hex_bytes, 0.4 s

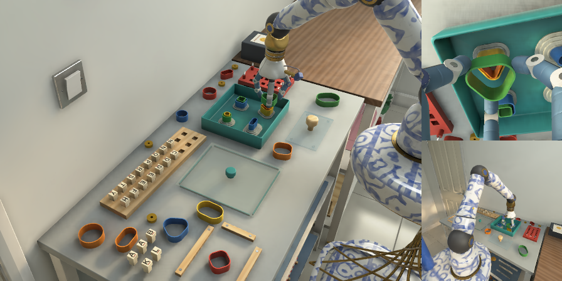R 204 791 1181, 0 100 0, -94 0 -34, 51, tips 0 -34 147, 28 17 147, -30 17 147. Base. Camera 864, 1 64 77, 100 -2 0

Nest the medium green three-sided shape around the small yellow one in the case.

7DD7F1820800800800BF4800800800800800800800800800800800800
